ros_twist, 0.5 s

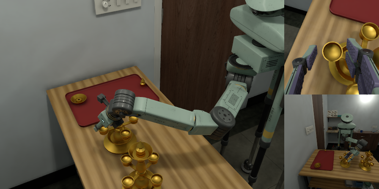R 873 52 145, 23 -55 -80, -90 -43 3, 53. Base. Camera 977 888 915, -24 -76 -60, -95 32 -2

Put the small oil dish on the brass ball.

twist: {linear: {x: 0.133, y: -0.090, z: 0.059}, angular: {x: 0.02, y: -0.07, z: 0.42}}
gripper: {position: 0.092}
cmd_vel: {linear: {x: 0.000, y: 0.000}, angular: {z: 0.000}}
